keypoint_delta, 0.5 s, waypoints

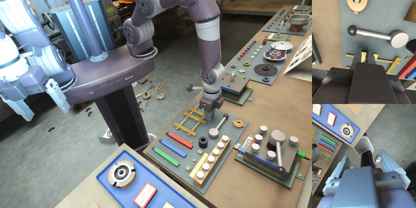R -350 283 339, 0 100 0, -99 0 -12, 94. L 139 586 528, -1 100 1, -67 0 -75, 18. Base. Camera 613, -11 67 74, 99 16 0

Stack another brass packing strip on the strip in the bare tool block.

R500500500500500499500500499 L501483501512500513488500486 B500500500
